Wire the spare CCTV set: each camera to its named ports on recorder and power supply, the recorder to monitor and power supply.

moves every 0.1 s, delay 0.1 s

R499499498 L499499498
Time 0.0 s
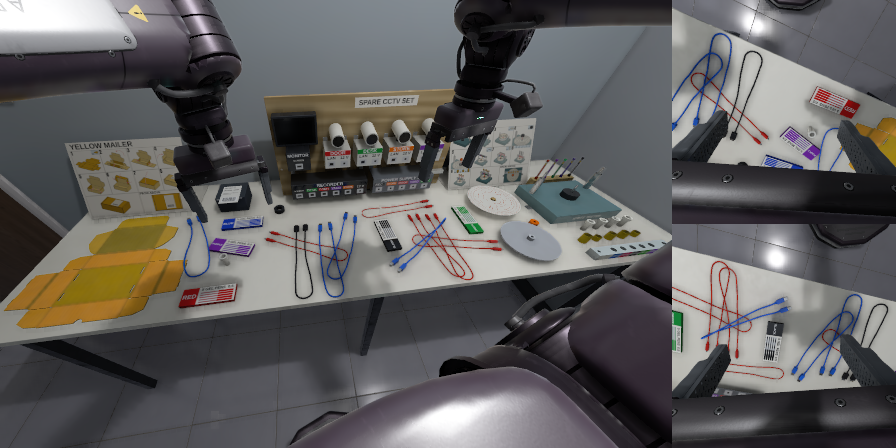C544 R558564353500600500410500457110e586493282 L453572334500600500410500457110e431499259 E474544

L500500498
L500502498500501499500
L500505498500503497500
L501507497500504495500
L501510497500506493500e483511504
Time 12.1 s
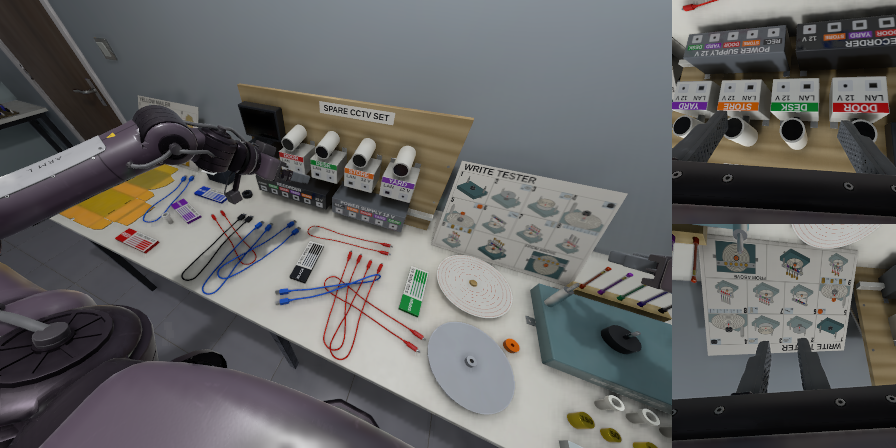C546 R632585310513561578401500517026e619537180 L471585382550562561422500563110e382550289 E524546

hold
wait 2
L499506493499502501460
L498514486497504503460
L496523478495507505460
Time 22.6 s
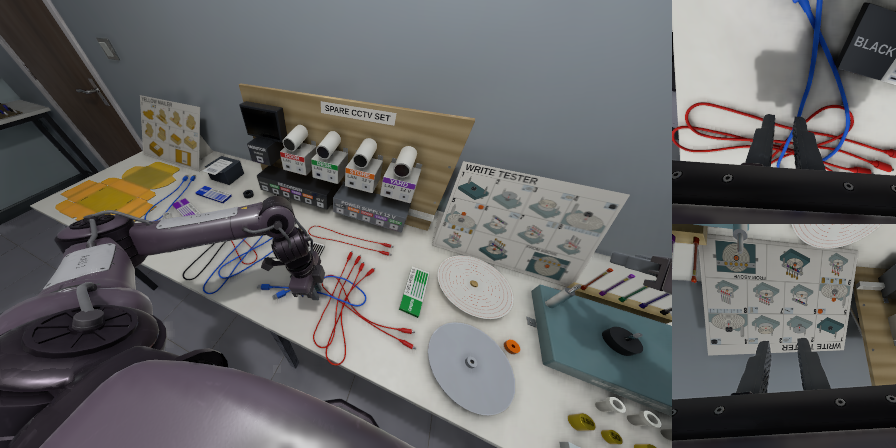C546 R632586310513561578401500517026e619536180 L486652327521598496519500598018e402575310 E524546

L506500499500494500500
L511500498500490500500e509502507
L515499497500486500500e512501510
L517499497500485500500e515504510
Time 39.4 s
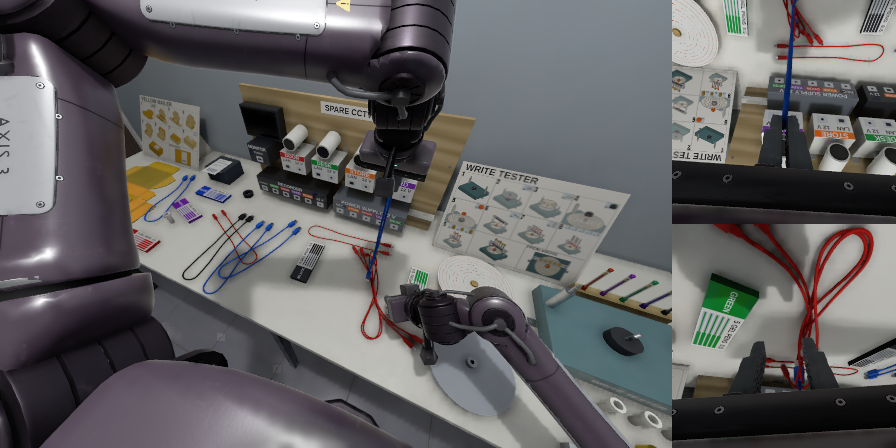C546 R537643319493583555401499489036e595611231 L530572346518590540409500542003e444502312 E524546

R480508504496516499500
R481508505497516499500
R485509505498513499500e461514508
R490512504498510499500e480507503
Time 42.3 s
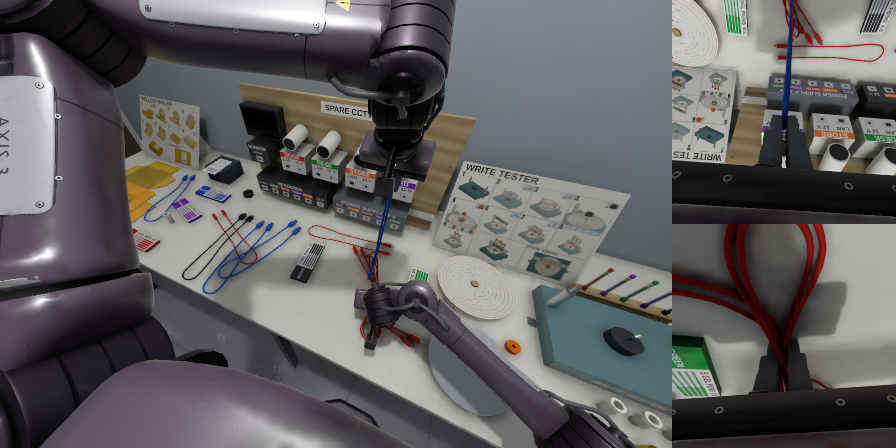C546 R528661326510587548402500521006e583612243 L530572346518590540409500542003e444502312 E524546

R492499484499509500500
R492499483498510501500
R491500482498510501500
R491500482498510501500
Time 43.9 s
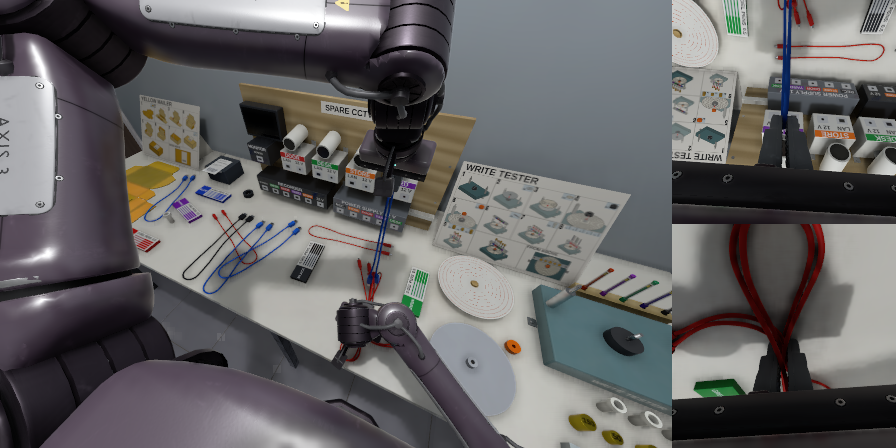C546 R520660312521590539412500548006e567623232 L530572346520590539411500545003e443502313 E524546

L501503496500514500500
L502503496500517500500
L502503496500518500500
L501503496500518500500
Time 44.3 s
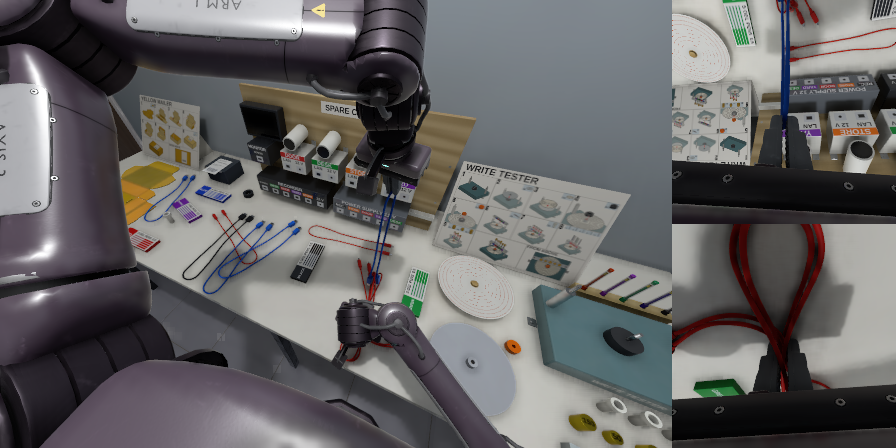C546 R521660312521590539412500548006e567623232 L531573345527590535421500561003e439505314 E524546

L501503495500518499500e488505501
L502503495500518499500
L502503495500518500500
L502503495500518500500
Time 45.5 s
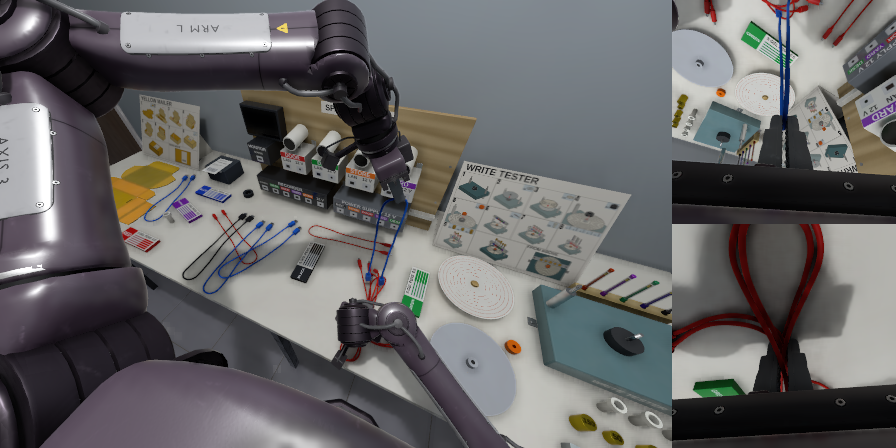C546 R521660312521590539412500548006e567623232 L534576341544590503494500600003e430510316 E524546

L504497498500518500500
L504497497500517500500
L503498497500515500500
L502498497500511500500
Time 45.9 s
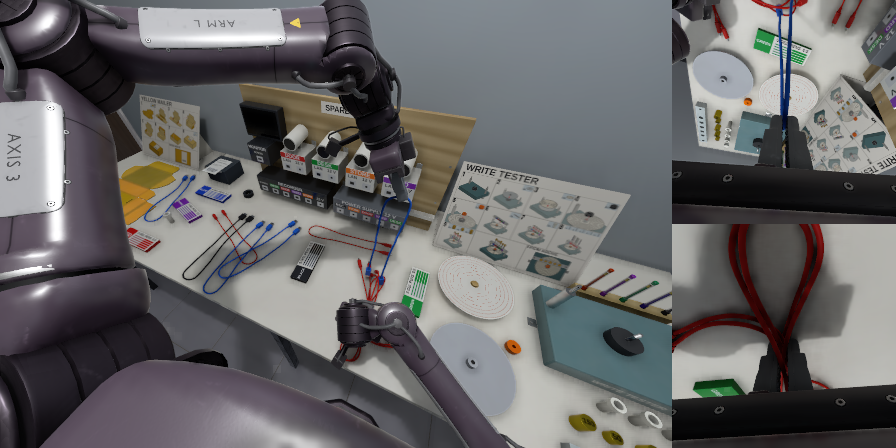C546 R520661312521590539412500548006e567623232 L535575341543590489524500597003e435509316 E524546

L502498498500507500500
L501499498501504500500
hold
L500499498500500500500
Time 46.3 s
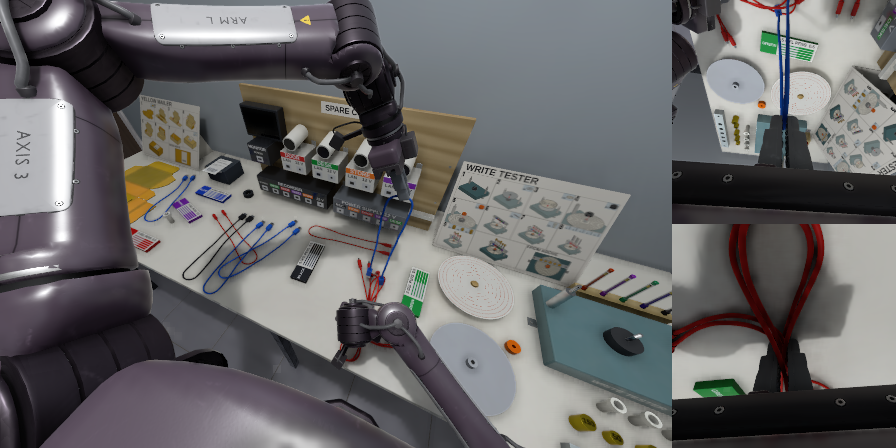C546 R520661312521590539412500548006e567623232 L536575341541590485534500594003e436509316 E524546

hold
hold
hold
hold
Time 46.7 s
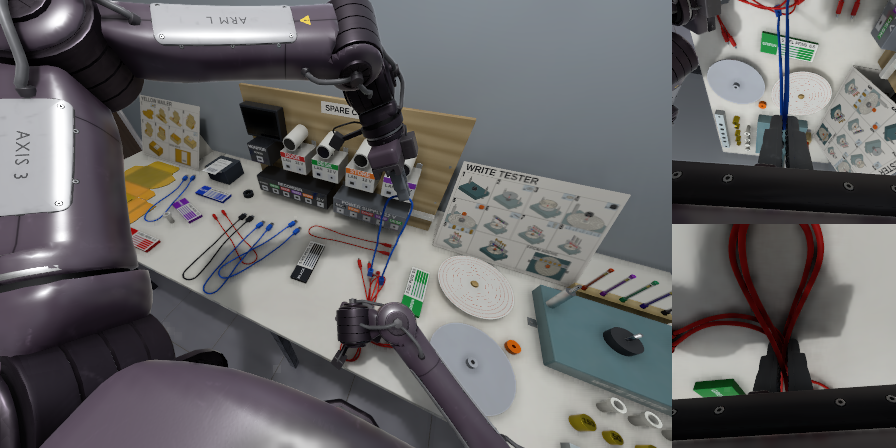C546 R520661312521590539412500548006e567623232 L536574341541590485534500594003e436509316 E524546

hold
L495501494
L488502489
L484501485
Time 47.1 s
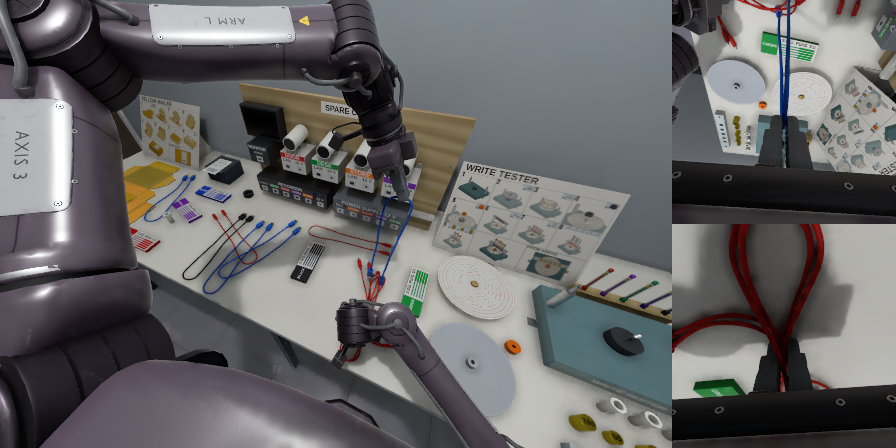C546 R520661312521590539412500548006e566623232 L534575339541590485533500594003e433510316 E524546

L483501484
L482502484e483502494
L484501484e483501494
L489494488
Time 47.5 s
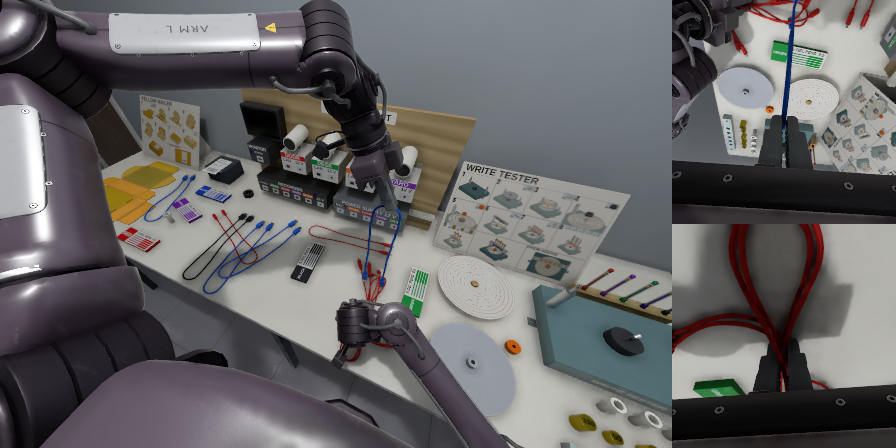C546 R521660312521590539412500548006e567623232 L526576333542590485533500594003e424511314 E524546

L494487493
L498482496
L500480497
L501480497
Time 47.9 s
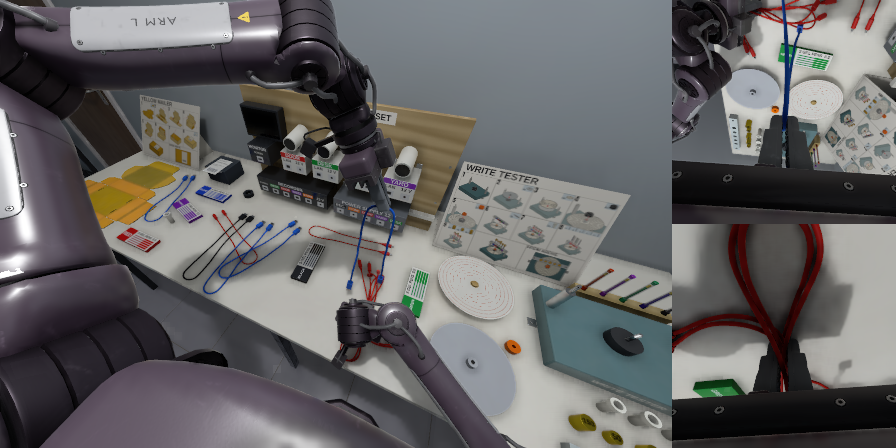C546 R521661312521590539412500548006e567623232 L524572331542590485533500594003e422510312 E524546

L500481498
L500482498
L500485498
L501491498
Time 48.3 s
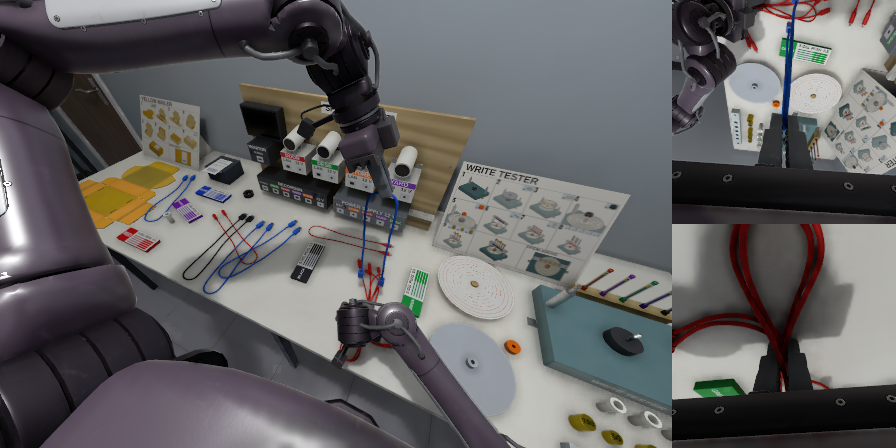C546 R521661312521590539412500548006e567623232 L523562330542590485534500594003e423507310 E524546

hold
hold
L500500498
hold
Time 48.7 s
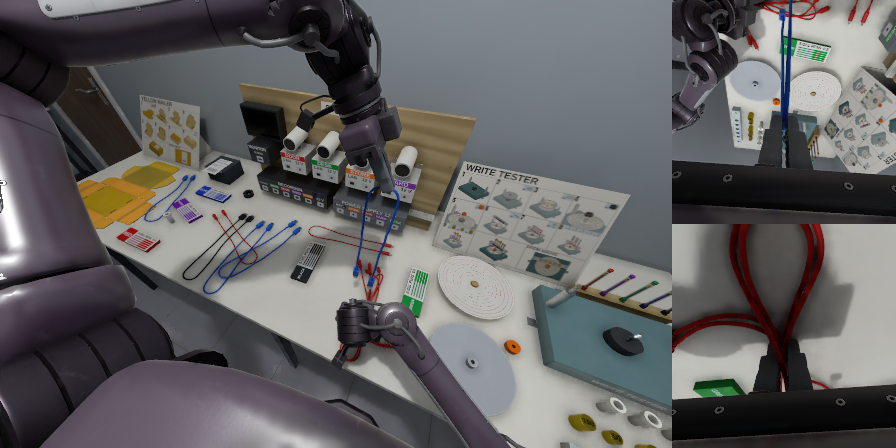C546 R520661312521590539412500548006e567623232 L524561330541590485534500594003e423506310 E524546

hold
hold
hold
hold
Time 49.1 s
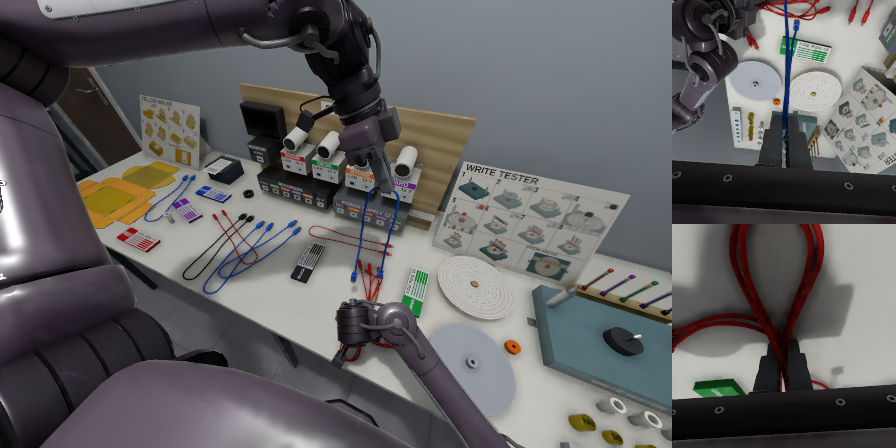C546 R520661312521590539412500548006e567623232 L524561330541590485534500594003e423506310 E524546

hold
hold
hold
hold
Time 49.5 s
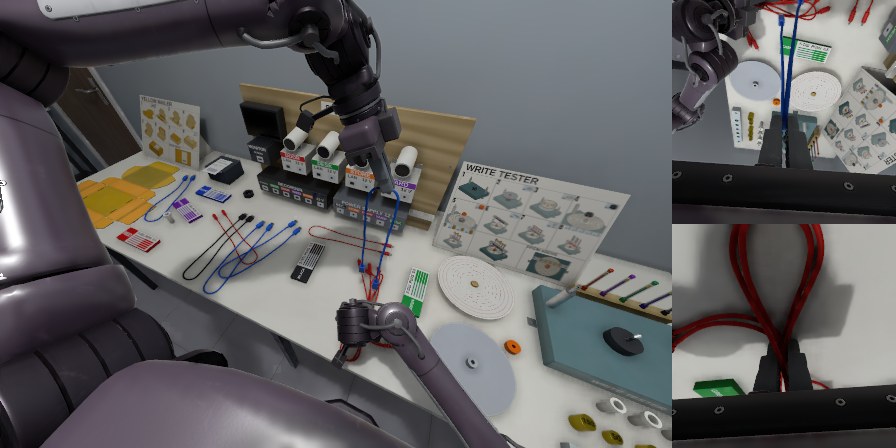C546 R520661312521590539412500548006e567623232 L523561330541590485534500594003e423506310 E524546

hold
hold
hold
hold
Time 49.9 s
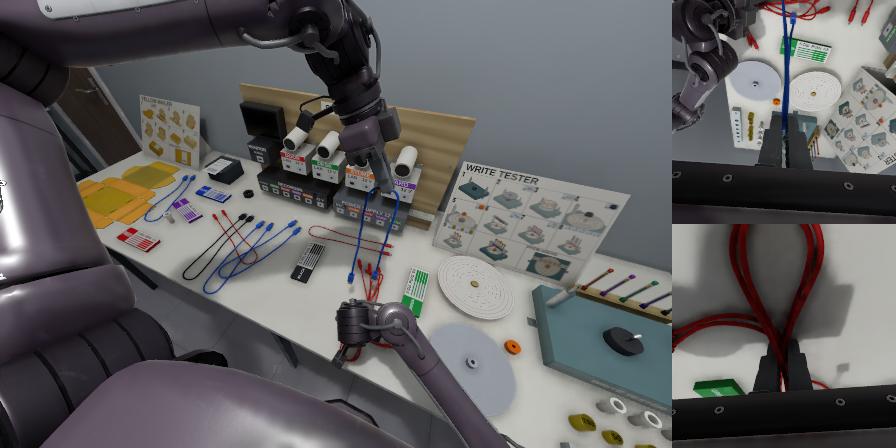C546 R520661312521590539412500548006e567623232 L524561330541590485534500594003e423506310 E524546

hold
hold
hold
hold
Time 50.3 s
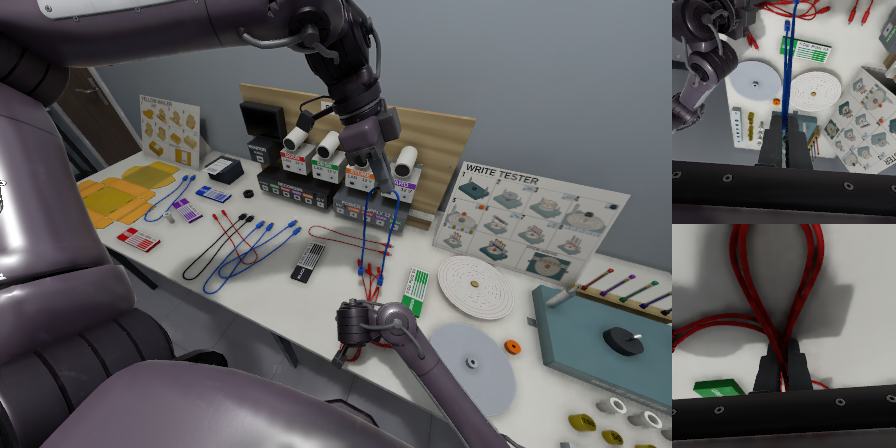C546 R521661312521590539412500548006e567623232 L524561330541590485534500594003e423506310 E524546

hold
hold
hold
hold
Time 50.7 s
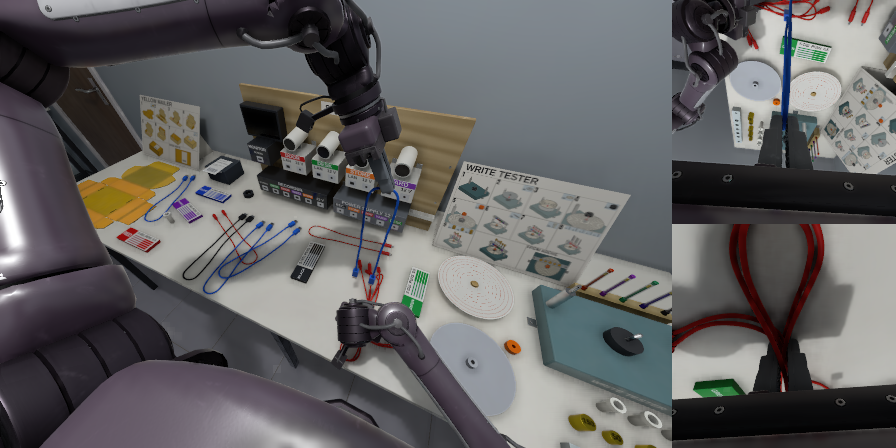C546 R521661312521590539412500548006e567623232 L523561330541590485534500594003e423506310 E524546

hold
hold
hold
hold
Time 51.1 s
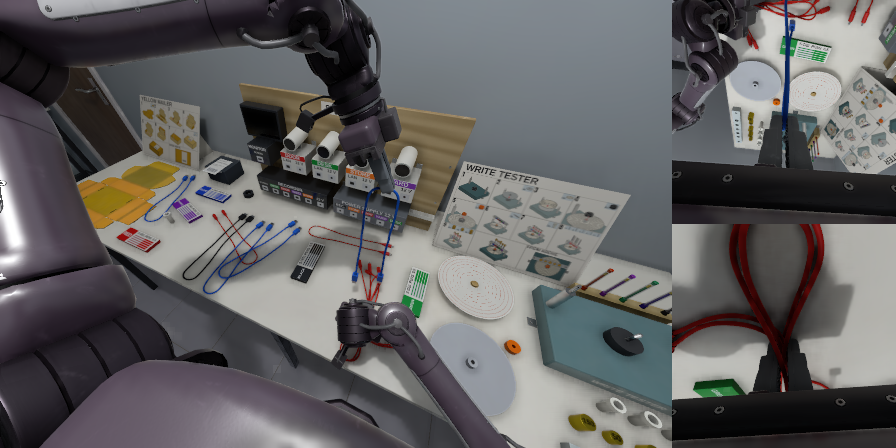C546 R520661312521590539412500548006e567623232 L524561330541590485534500594003e423506310 E524546

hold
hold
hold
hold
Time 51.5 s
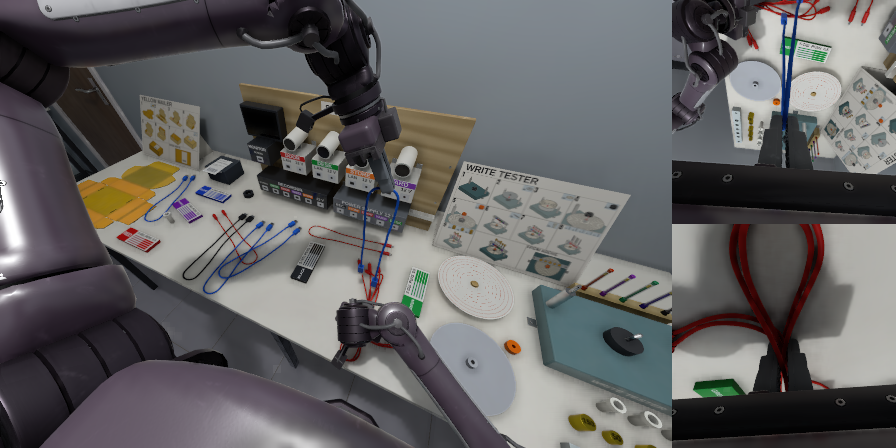C546 R520661312521590539412500548006e567623232 L524561330541590485534500594003e423506310 E524546

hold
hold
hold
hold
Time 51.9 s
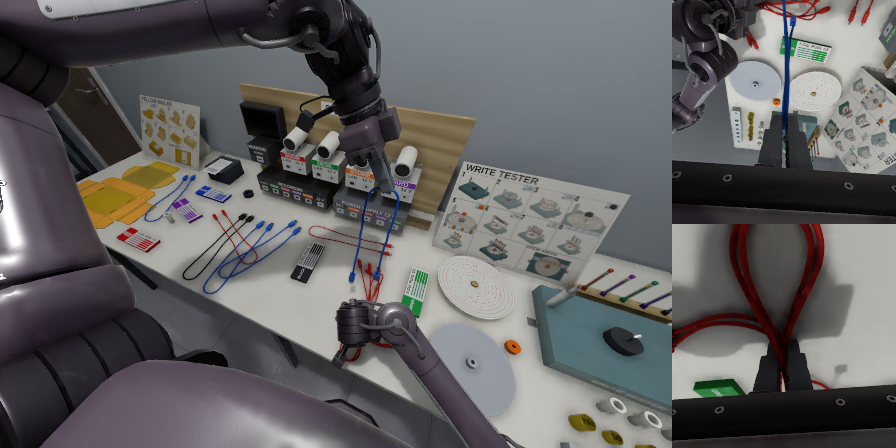C546 R520661312521590539412500548006e567623232 L524561330541590485534500594003e423506310 E524546

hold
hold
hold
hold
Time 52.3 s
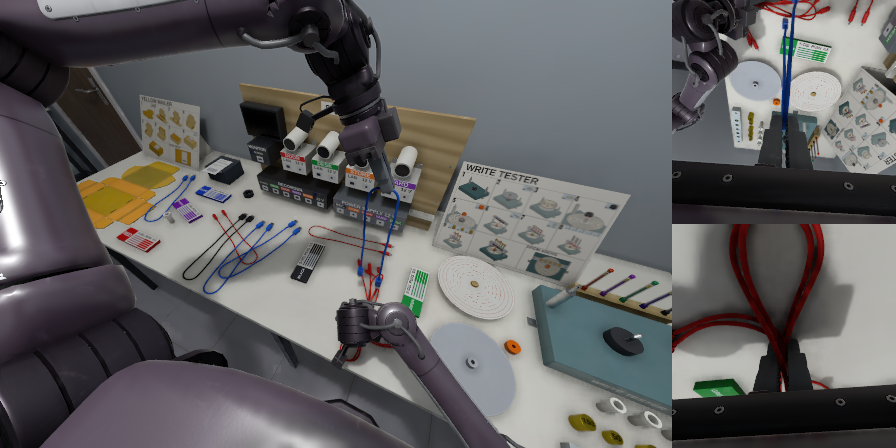C546 R520661312521590539412500548006e567623232 L524561330541590485534500594003e423506310 E524546

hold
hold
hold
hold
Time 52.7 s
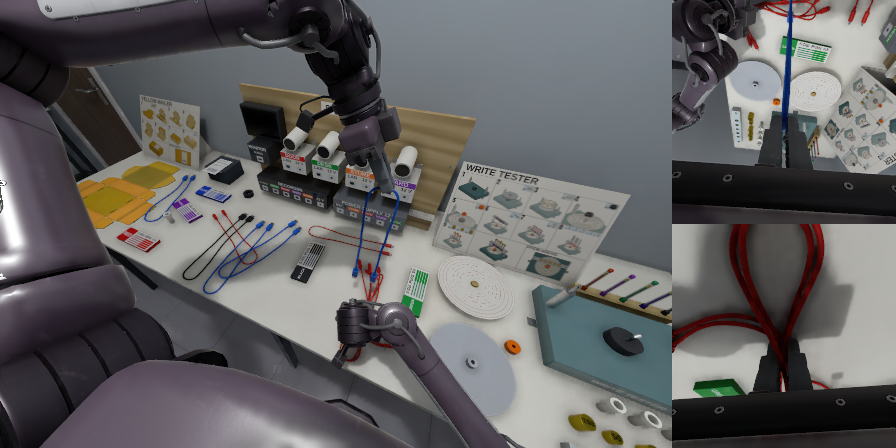C546 R520661312521590539412500548006e567623232 L524561330541590485534500594003e423506310 E524546

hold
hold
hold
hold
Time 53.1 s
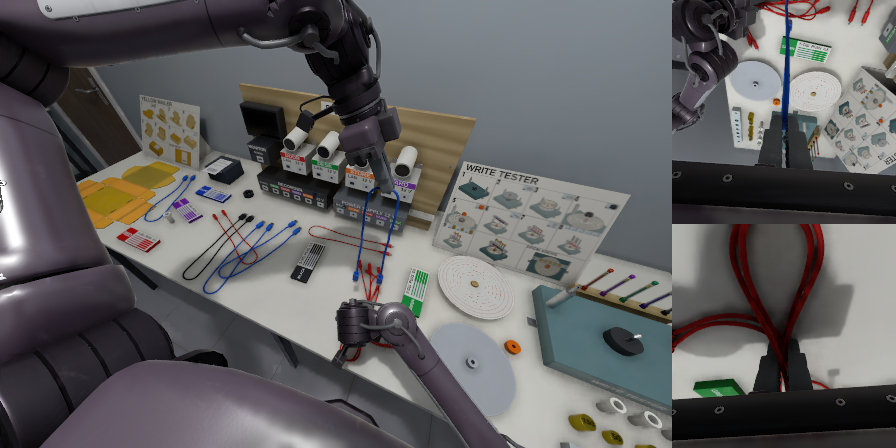C546 R520661312521590539412500548006e567623232 L524561330541590485534500594003e423506310 E524546

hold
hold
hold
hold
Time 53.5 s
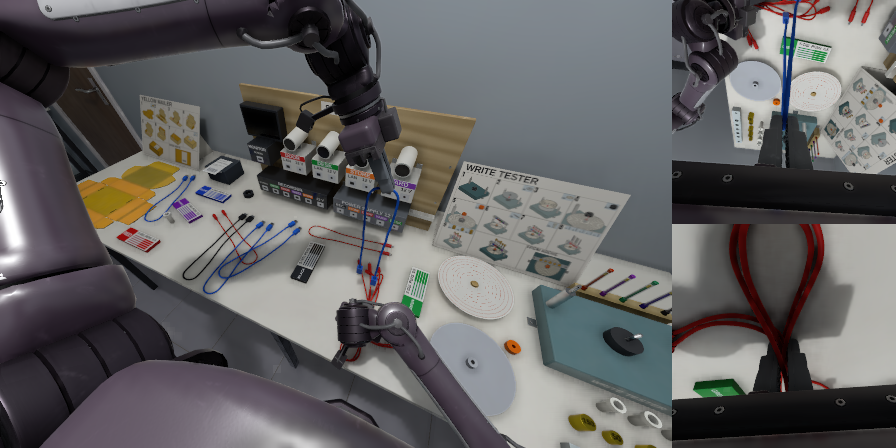C546 R520661312521590539412500548006e567623232 L524561330541590485534500594003e423506310 E524546

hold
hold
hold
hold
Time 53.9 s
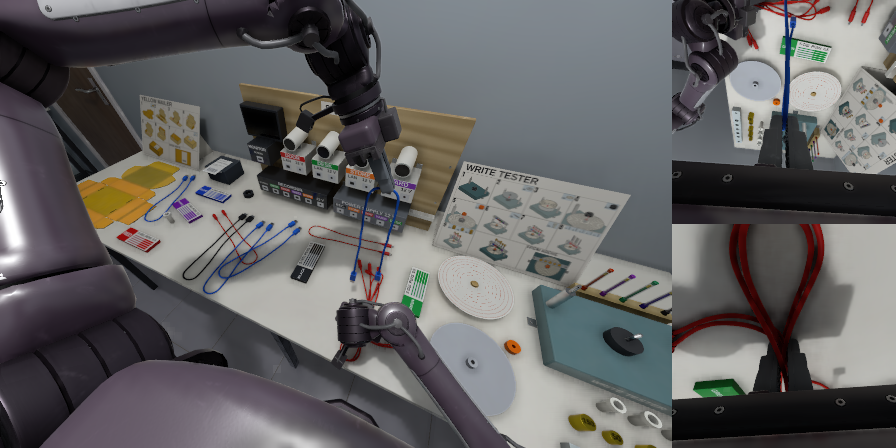C546 R520661312521590539412500548006e567623232 L524561330541590485534500594003e423506310 E524546

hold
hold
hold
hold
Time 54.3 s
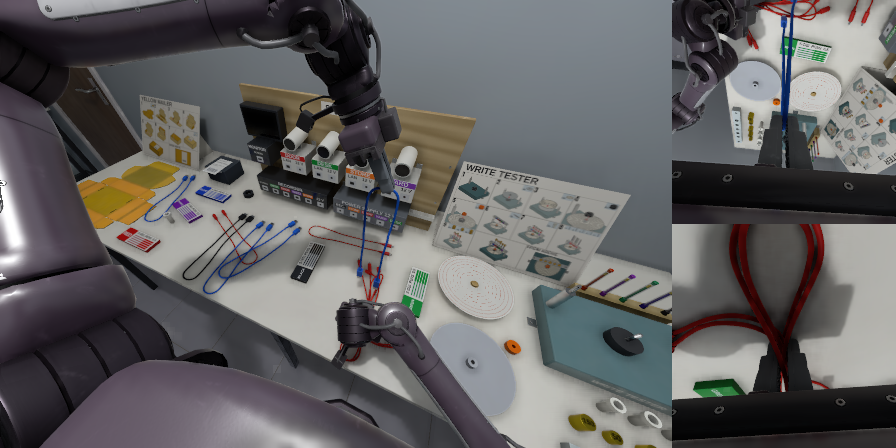C546 R520661312521590539412500548006e567623232 L524561330541590485534500594003e423506310 E524546

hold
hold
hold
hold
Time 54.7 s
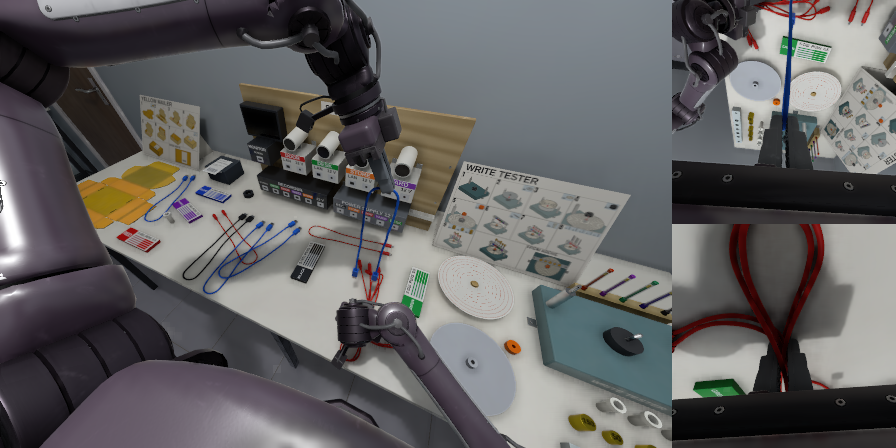C546 R520661312521590539412500548006e567623232 L524561330541590485534500594003e423506310 E524546

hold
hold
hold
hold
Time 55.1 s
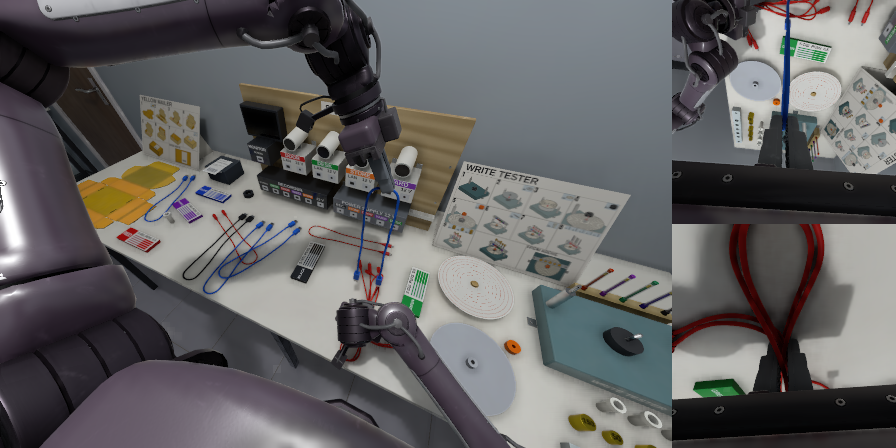C546 R520661312521590539412500548006e567623232 L524561330541590485534500594003e423506310 E524546

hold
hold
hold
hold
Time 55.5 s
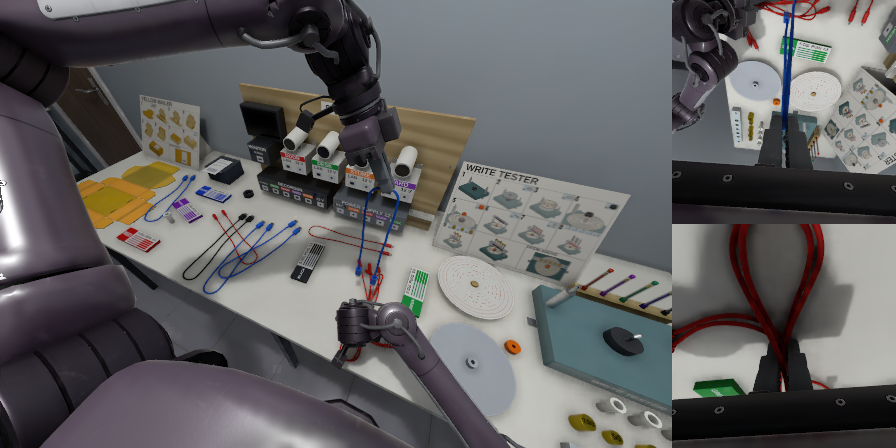C546 R520661312521590539412500548006e567623232 L523561330541590485534500594003e423506310 E524546

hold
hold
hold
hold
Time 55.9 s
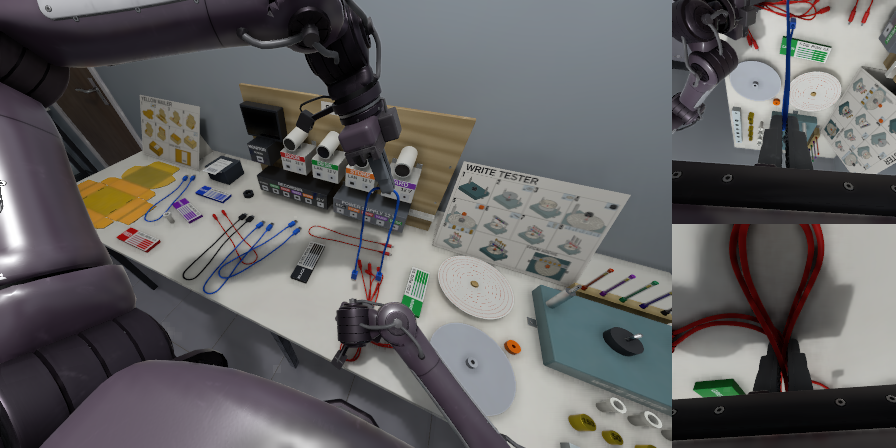C546 R520661312521590539412500548006e567623232 L524561330541590485534500594003e423506310 E524546

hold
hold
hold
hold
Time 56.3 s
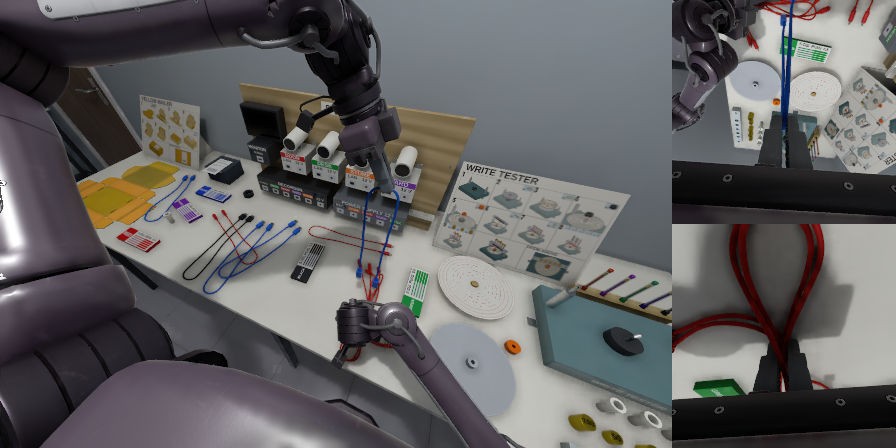C546 R520661312521590539412500548006e567623232 L524561330541590485534500594003e423506310 E524546

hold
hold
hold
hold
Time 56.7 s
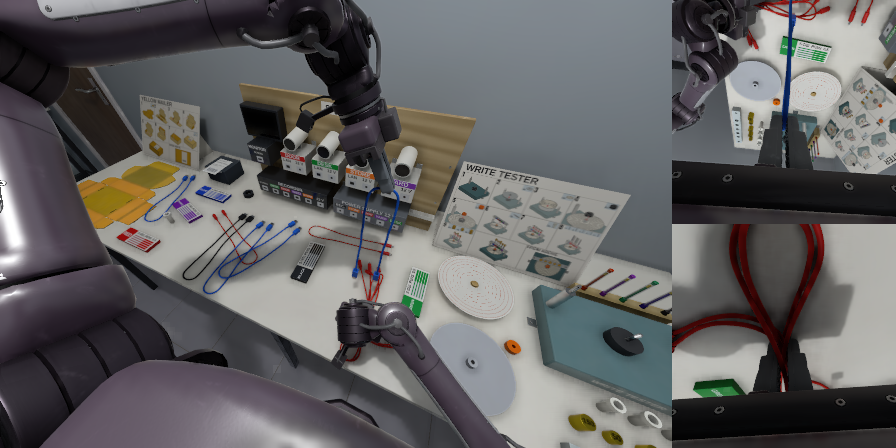C546 R520661312521590539412500548006e567623232 L524561330541590485534500594003e423506310 E524546

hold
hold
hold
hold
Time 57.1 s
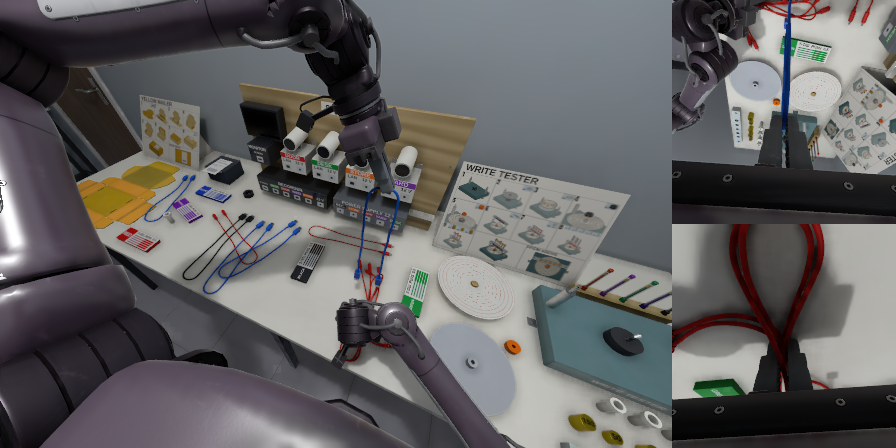C546 R520661312521590539412500548006e567623232 L524561330541590485534500594003e423506310 E524546

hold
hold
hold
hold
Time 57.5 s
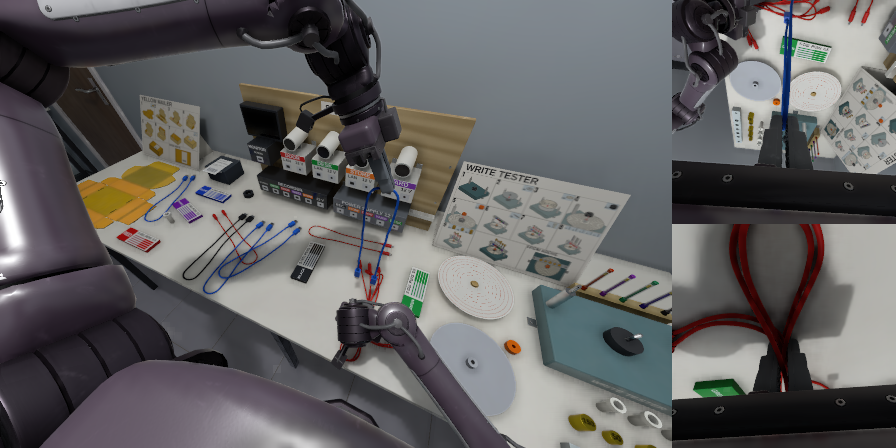C546 R520661312521590539412500548006e567623232 L523561330541590485534500594003e423506310 E524546

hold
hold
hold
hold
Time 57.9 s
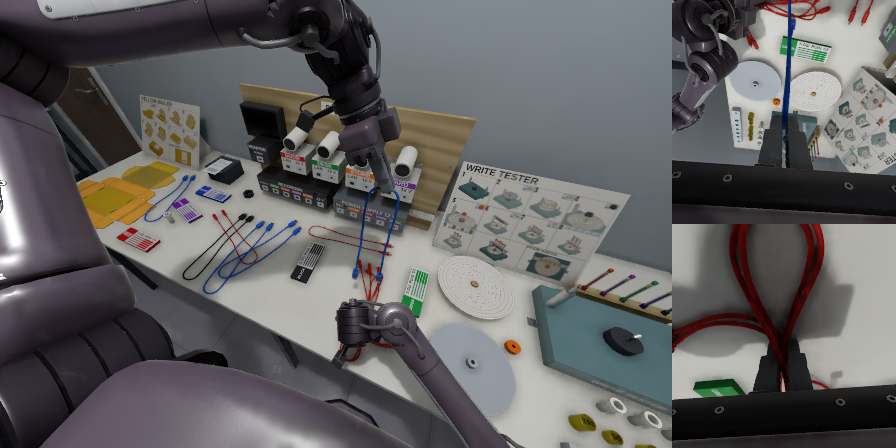C546 R520661312521590539412500548006e567623232 L524561330541590485534500594003e423506310 E524546

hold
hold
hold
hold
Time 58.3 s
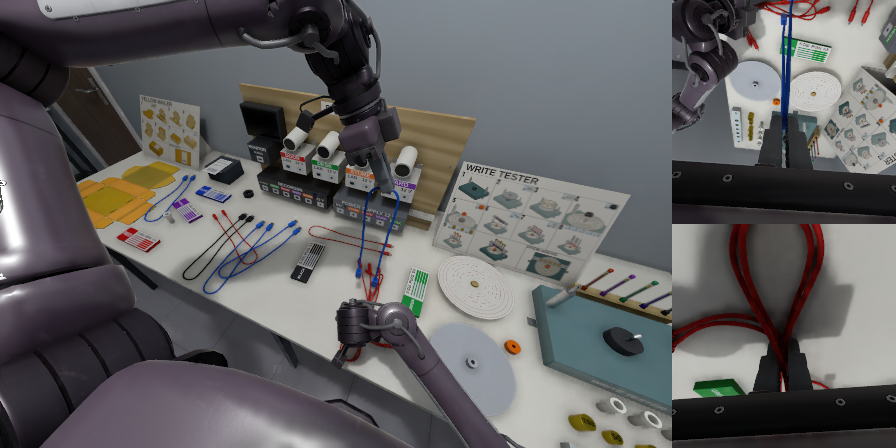C546 R520661312521590539412500548006e567623232 L524561330541590485534500594003e423506310 E524546

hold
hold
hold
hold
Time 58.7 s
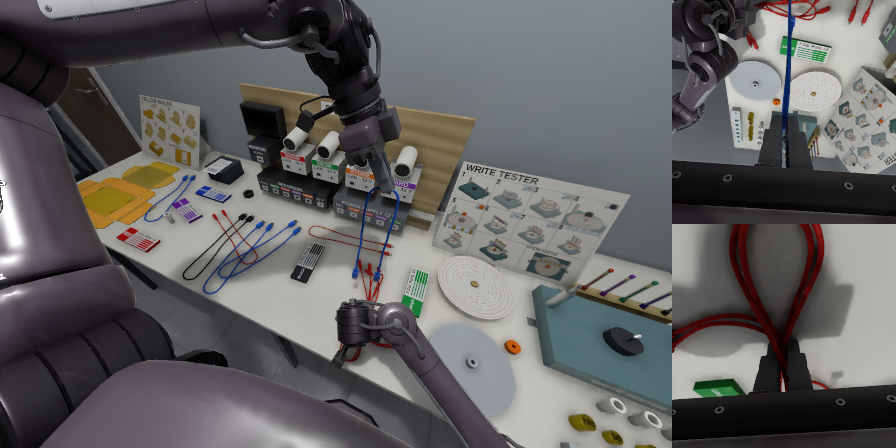C546 R520661312521590539412500548006e567623232 L524561330541590485534500594003e423506310 E524546

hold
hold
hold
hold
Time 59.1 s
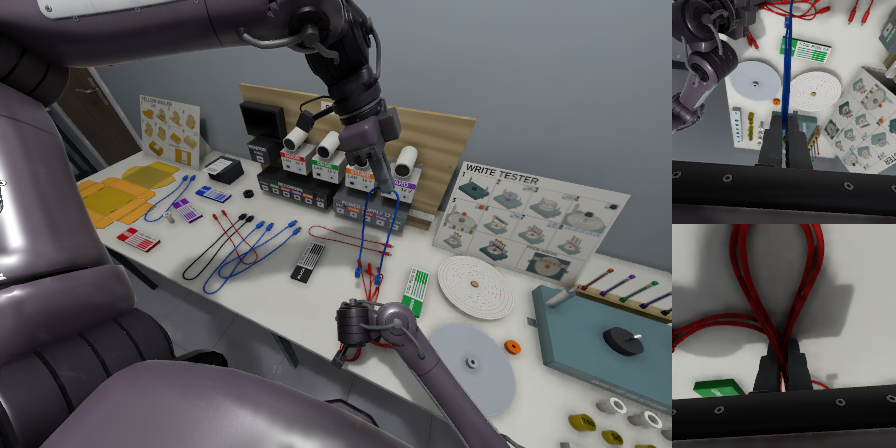C546 R520661312521590539412500548006e567623232 L524561330541590485534500594003e423506310 E524546

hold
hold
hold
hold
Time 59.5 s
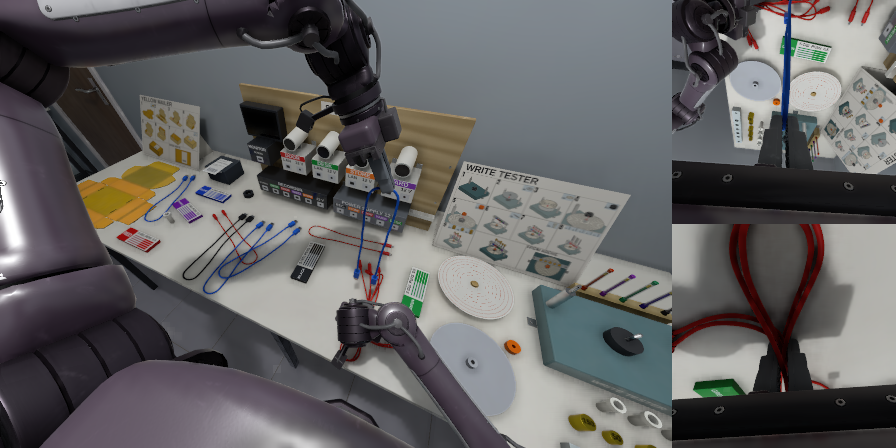C546 R520661312521590539412500548006e567623232 L524561330541590485534500594003e423506310 E524546

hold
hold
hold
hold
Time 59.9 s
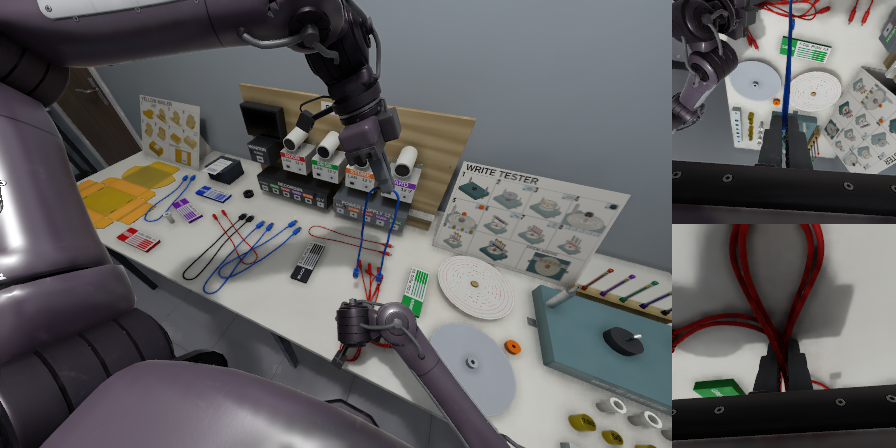C546 R520661312521590539412500548006e567623232 L524561330541590485534500594003e423506310 E524546

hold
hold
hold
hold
